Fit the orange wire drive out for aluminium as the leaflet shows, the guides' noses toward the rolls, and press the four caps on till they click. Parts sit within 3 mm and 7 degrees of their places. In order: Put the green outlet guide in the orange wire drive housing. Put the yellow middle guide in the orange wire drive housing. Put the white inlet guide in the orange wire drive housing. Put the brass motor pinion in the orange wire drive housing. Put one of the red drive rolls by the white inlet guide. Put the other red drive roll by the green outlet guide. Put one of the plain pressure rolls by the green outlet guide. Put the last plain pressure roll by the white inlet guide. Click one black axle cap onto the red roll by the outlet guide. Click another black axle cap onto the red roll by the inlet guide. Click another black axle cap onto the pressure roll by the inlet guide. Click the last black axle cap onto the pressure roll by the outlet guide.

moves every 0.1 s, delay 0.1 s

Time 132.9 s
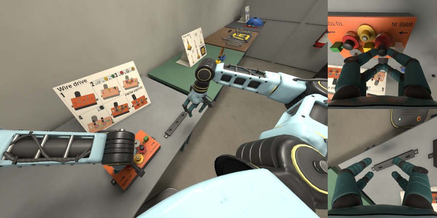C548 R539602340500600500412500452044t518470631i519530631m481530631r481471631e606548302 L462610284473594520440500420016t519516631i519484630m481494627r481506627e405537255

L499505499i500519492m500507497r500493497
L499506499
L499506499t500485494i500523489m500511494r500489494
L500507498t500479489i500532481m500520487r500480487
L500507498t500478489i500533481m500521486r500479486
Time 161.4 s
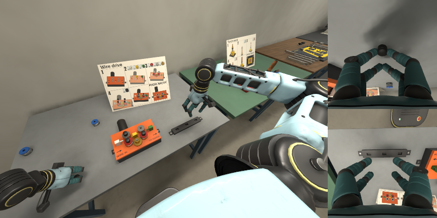C548 R539602340500600500412500452044t518470631i519530631m481530631r481471631e606548302 L406634275501594534400500502016t518516630i519484631m481494627r481507627e381551190

hold
Lm500507496
L500498499
L501489499500499500500
L502478501500498500500t500487495i500521490m500508496r500492496
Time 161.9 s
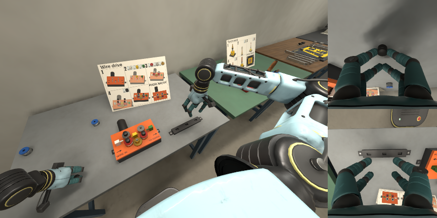C548 R539602340500600500412500452044t518470631i519530631m481530631r481471631e606548302 L406633275501594534400500502016t518516630i519484631m481495627r481506627e381551190

L508464506500496500500
L516456512500493500500i500522490r500491496e498488511
L528456521500491500500e497483533
L538461530500489500500
L546468537500489501500
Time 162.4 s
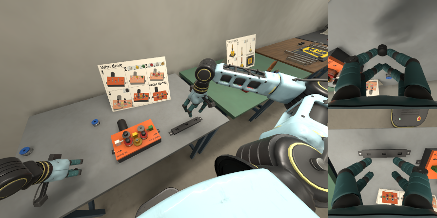C548 R539602340500600501412500452044t518470631i519530631m481530631r481471631e606548303 L411620279498594534400500494016t518516630i519484631m481495627r481506627e381548192

L550473541500488500500
L553477543500488500500
L554480543501488500500t500488495i500521490r500492496e520483579
L555483543501489500500e528486577
L556486543501489500500e535488574
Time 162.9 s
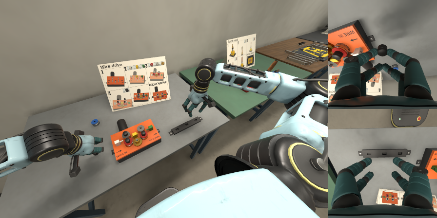C548 R539602340500600500412500452044t518470631i519530631m481530631r481471631e606548302 L430610296491594533403499477016t518516630i519484631m481494627r481506627e383541220

L556491544501489499500e541494570
L556494544501488499500e545499565
L555498544501488499500e550503560
L554501543501489500500e552505553
L550502539501490500500e553508546
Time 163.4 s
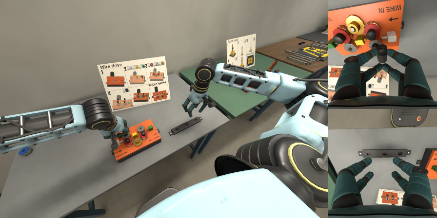C548 R539602340500600500412500452044t518470631i519530631m481530631r481471631e606548302 L452607314486594531408499462016t518516630i519484631m481494627r481506627e398538248

L545503535501491500500e550507537
L537504529502493499500
L528505523502494499500
L518507515
L508508508
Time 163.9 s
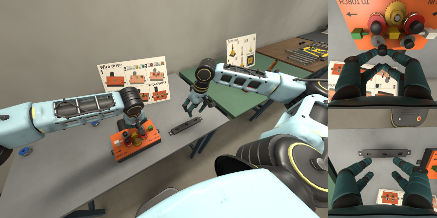C548 R539602340500600500412500452044t518470631i519530631m481530631r481471631e606548302 L467608326483594529412499452016t518516630i519484631m481494627r481506627e416540263

L502507503t500487495i501522489m500509495
hold
hold
hold
hold
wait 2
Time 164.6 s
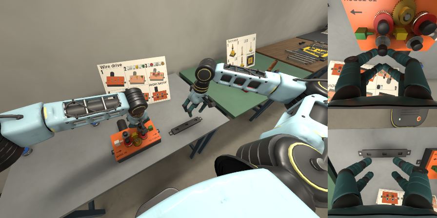C548 R539602340500600500412500452044t518470631i519530631m481530631r481471631e606548302 L469611328483594530413500451016t518516630i519484631m481495627r481506627e420542265

L498500498
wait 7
L500500498
L501500498i501522489r500491495
L501502497i501522489
L501503498i501522489
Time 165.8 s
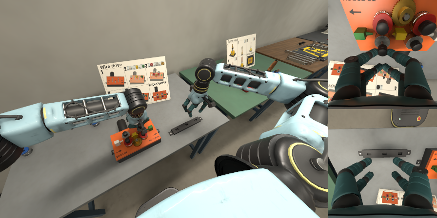C548 R539602340500600500412500452044t518470631i519530631m481530631r481471631e606548302 L469611328483594530413500451016t518516630i519484631m481495627r481506627e419542265

L500504498i501522489
L500505498t500484494i501526486m500513493r500487493
L499506498t500479491i501533481m500519488r500481488
L499507499t500478490i501534479m500520487r500480487
L499507499t500477489i501535478m500522486r500479486
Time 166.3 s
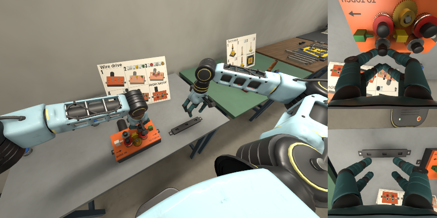C548 R539602340500600500412500452044t518470631i519530631m481530631r481471631e606548302 L469613328483594530413500451015t518516630i519485631m481495627r481506627e420543265

L500507499i501535478
L500506498i501535478
L500506498i501535478
L499507498i501535479
L499508499i501535479
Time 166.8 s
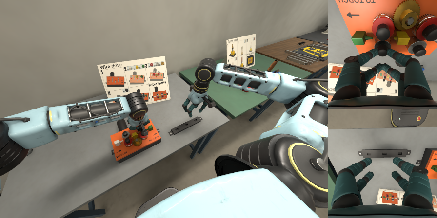C548 R539602340500600500412500452044t518470631i519530631m481530631r481471631e606548302 L469615328483594530413500451015t518516630i519485630m481495626r481506626e420545265

Li501535479
Li501535479
Li501535479
Li501535479
Li501535479
L500506498i501535479
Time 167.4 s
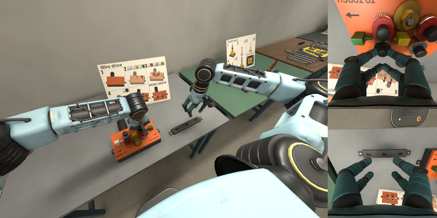C548 R539602340500600500412500452044t518470631i519530631m481530631r481471631e606548303 L469616328483594530413500451015t518516630i519485630m481495626r481506626e420545266

Li501535479
L499502498i501534479
L499498498i501534479
L499495498i501534479
L499493498i501534479
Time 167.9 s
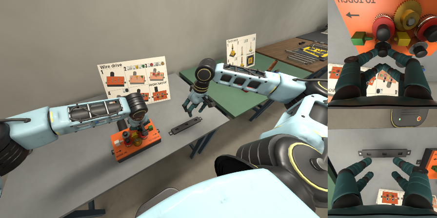C548 R539602340500600500412500452044t518470631i519530631m481530631r481471631e606548302 L469615328484594530413500451015t518516630i519485630m481495626r481506626e420545265

Li501534479
Li501534479
Li501534480
Li502534480
Li502534479
Li502534479
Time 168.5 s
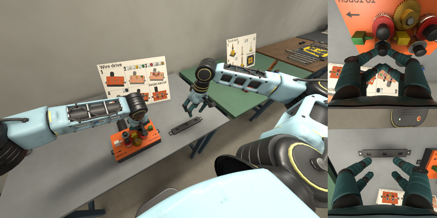C548 R539602340500600500412500452044t518470631i519530631m481530631r481471631e606548302 L469615327483594530413500451015t519516630i519485630m481495626r481506626e419545264

Li502535478
Li502535479
Li502535479
Li502535479
Lt500482493i501527486m500516491r500484491
L500495498t500494498i501510496m500506497r500494497
Lt500501500i500499500m500499500r500501500
Lt500503500i500497500m500497500r500503500
Lt500505500i500495500m500495500r500505500
Lt500507500i500494500m500489502r500511502
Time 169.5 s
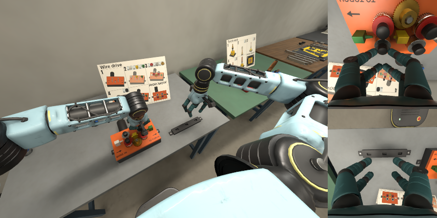C548 R539602340500600500412500452044t518470631i519530631m481530631r481471631e606548302 L469614328483594530413500451021t519519631i519482631m481493627r481508627e419544265

Lt500504500m500487503r500512503
Li500497500m500488503r500511503
Lr500507502
Lm500495502r500505502
Lm500497501r500503501
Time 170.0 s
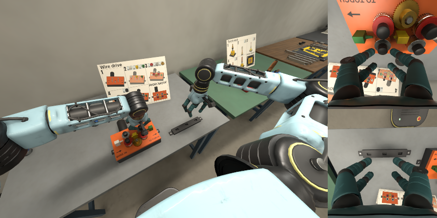C548 R539602340500600500412500452044t518470631i519530631m481530631r481471631e606548302 L469614328483594530413500451031t519524631i519477631m481479630r481521630e420544265

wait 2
L498487498
L495476495
L485466488498500499500e483480489
L474462478497500499500
L464460471495500498500
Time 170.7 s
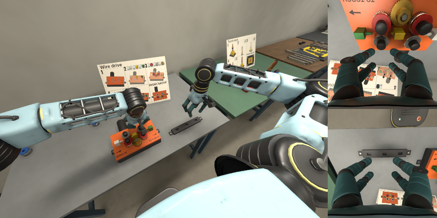C548 R539602340500600500412500452044t518470631i519530631m481530631r481471631e606548302 L468608327483594530413500451031t519524631i519477631m481477631r481523631e417541263

L458460466495500497500t500506500i500494500m500493500r500506500
L453464463494500497500t500518500i500482500m500482500r500518500
L451469461494500497500t500519500i500481500m500481500r500519500
L449476459493500497500e459492455
L448482458493500498500e462495453
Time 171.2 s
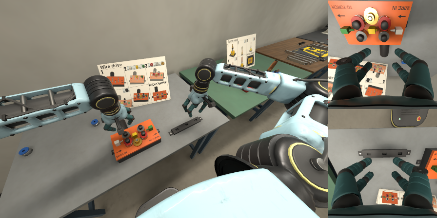C548 R539602340500600500412500452044t518470631i519530631m481530631r481471631e606548302 L452594315487596525413501451057t519537631i519464631m481464631r481535631e402534251

L451488460494500498500e467499454
L455493463494500498500e472501456
L462497469495500498500
L468500474
L476501480497499499500
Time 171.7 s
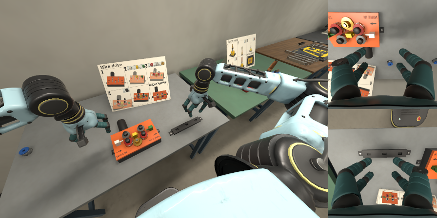C548 R539602340500600500412500452044t518470631i519530631m481530631r481471631e606548302 L434589300491598518412500452070t519543631i519457631m481457631r481543631e389534233

L483501485
hold
hold
hold
hold
